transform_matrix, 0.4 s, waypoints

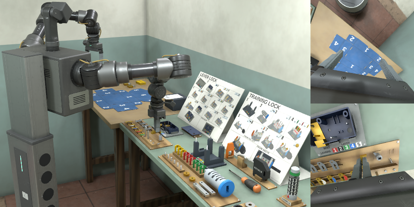R 404 -344 847, 0 0 -100, -43 -90 0, 5. L 561 292 1089, 0 0 -100, 0 100 0, 110. Base. Camera -1047 -1542 1609, 73 61 -31, 64 -77 0
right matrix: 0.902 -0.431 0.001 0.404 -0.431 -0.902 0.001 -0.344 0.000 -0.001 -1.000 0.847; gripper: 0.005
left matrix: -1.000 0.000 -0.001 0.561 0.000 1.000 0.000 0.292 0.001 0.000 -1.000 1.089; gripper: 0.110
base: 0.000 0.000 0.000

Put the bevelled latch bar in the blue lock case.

right matrix: 0.900 -0.435 0.000 0.474 -0.435 -0.900 0.000 -0.346 -0.001 0.000 -1.000 0.871; gripper: 0.000
left matrix: -1.000 0.000 -0.001 0.561 0.000 1.000 0.000 0.293 0.001 0.000 -1.000 1.089
